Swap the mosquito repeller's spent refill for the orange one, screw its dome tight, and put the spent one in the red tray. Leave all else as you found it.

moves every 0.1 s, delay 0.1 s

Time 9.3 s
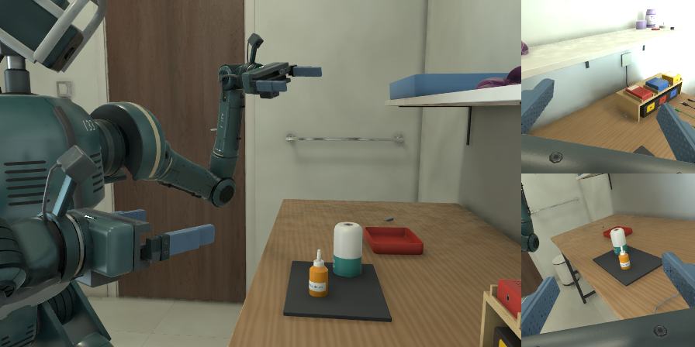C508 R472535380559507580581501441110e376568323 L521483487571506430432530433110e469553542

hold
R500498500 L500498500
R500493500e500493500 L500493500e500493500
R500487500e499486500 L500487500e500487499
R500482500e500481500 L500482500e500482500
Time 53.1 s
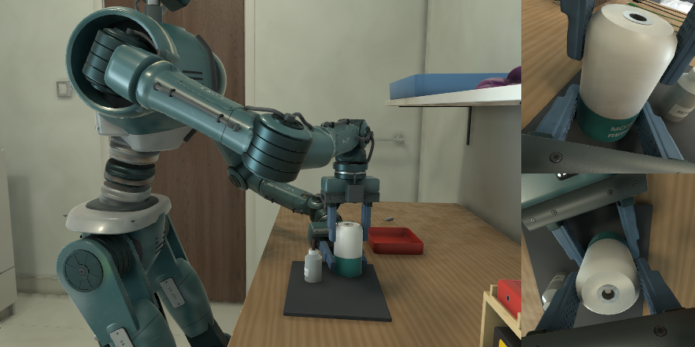C508 R545567471500600500600500505056e504514407 L545579469515533407401500484057e487547574

hold
R500499501501500500512
hold
hold
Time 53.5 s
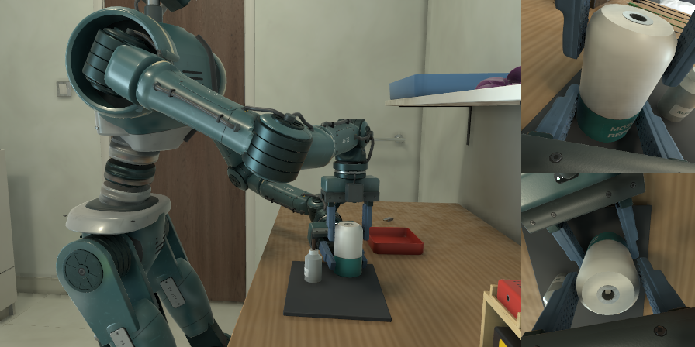C508 R545566471501600500600499505068e504514407 L545579468515533407401500484057e487547574

hold
R499501499500497500500
R500501500500481500500
R500500500500465500500e504491498
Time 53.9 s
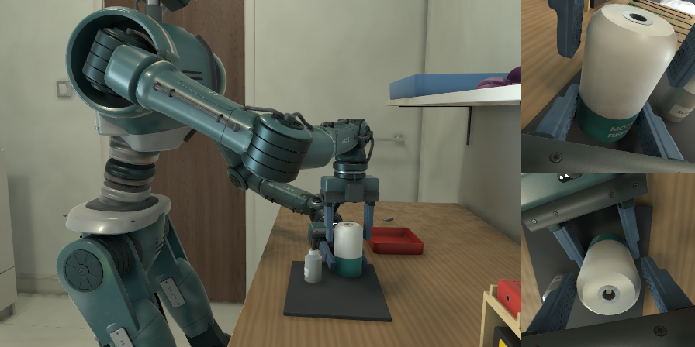C508 R545566471501600500599499511068e504514407 L545579468515533407401500484057e487547574

R500499500500458500500
R500500499500456500500
R500500499500456500500
R500500500500456500500e503490498
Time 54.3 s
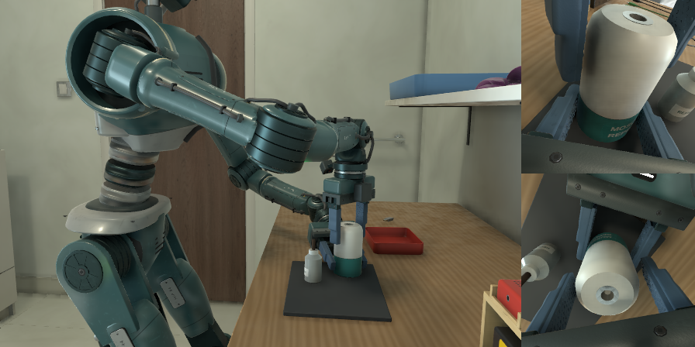C508 R545566471500600500573500568068e506511406 L545579468515533407401500484057e487547574

R500500500500456500500
R501500500500460499460
R500500500500475500460
R500499500500492500460
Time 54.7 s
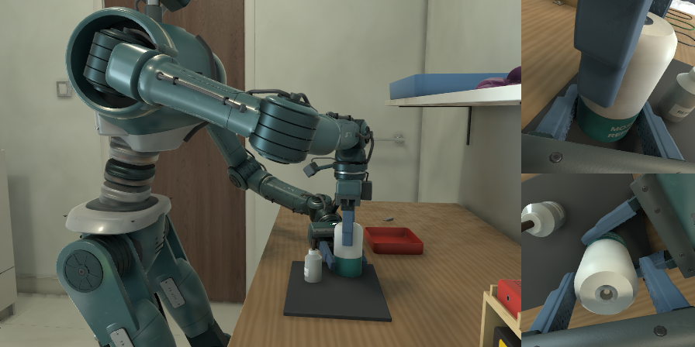C508 R545566471501600500520500598061e507507406 L545579468515533407401500484057e487547574

R500499501500499500460
R500499501500504500490
R500500501500522500490
R500500501501541500490
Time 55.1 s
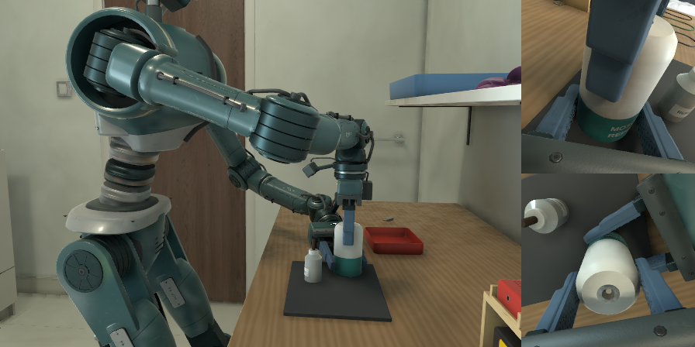C508 R545566471500600500531500595057e507508406 L545579469515532407401500484057e487547574

R500500501501550500500e498506501
R500499501500548500500
R500499501500533500500
R500500501501517500500
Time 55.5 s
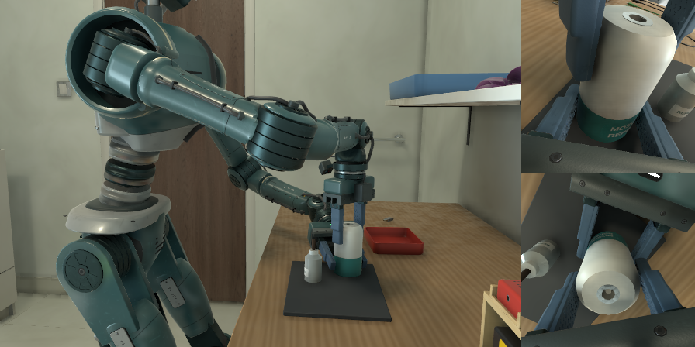C508 R545567471501600499582500558057e506510406 L545579469515532407401500484057e487547574

R500499501501507500500
hold
hold
R500499501500509500500
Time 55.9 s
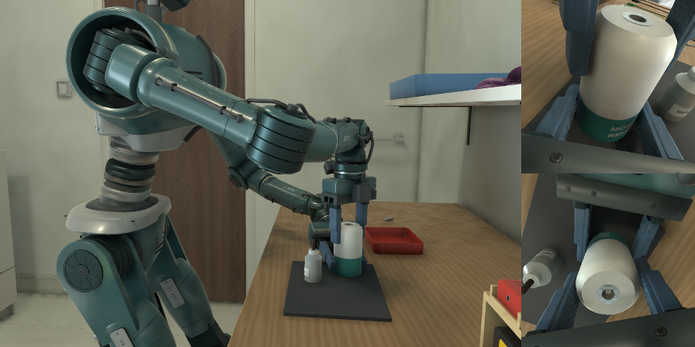C508 R545567471501600500585500553057e506511406 L545579469515533407401500485057e487547574

R500499501500516500500
R500499501501515500500
R500499501501511500500
hold
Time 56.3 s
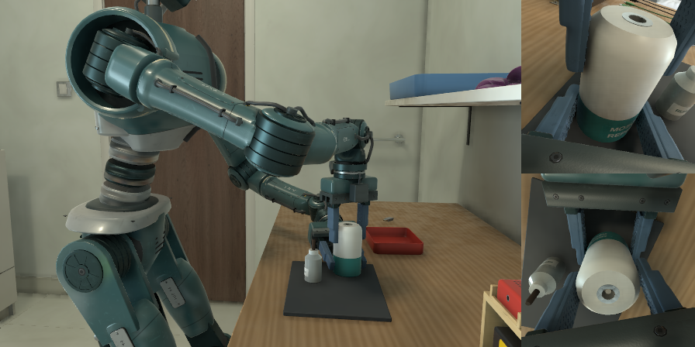C508 R545567471500600500593500537057e505512407 L545579468513533406401500487058e488547574

hold
R501500500501504500528 L501500500500497500523
hold
R501499500500503499500
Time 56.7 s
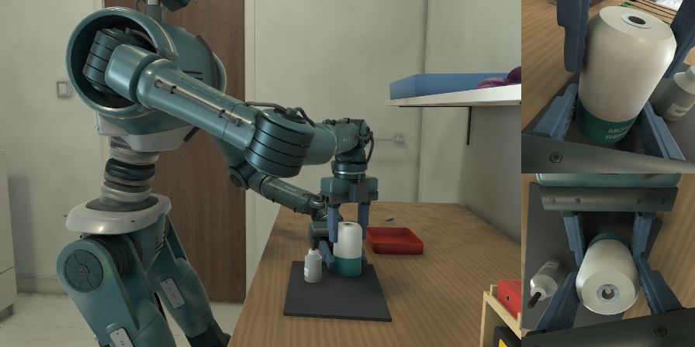C508 R545567471500600500594500535057e505512407 L545579468514533406401500486069e488547574

hold
hold
hold
hold
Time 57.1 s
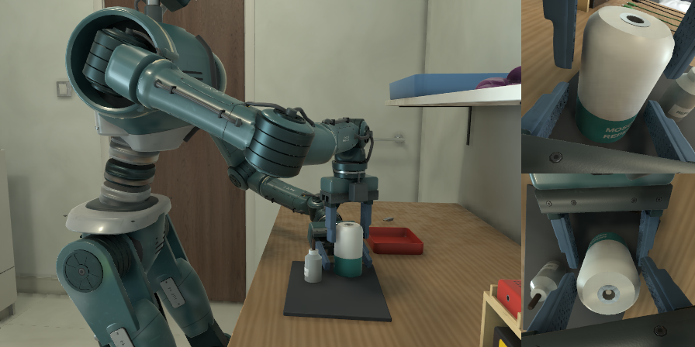C508 R545566471501600500594499533076e505512407 L545579468515533407401500484080e487547574

hold
R500499500 L500499502
R500488500 L499491509
R501476499500500500515 L498483517501500500500
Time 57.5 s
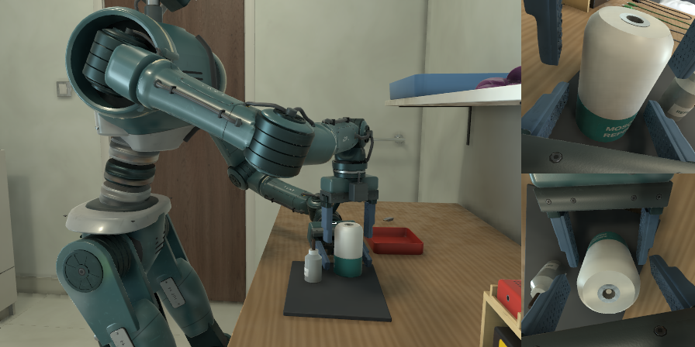C508 R545564471501600500594499533085e505511407 L545578470515533407401500484080e487546576

R504467495500500499500 L497479522504498500500
R508464491500500497500e504481491 L494479521507495501490
R512475487501500495500e500484488 L489483513509494503500e503484523
R516489483501500493500 L484488504511493504500e495496509
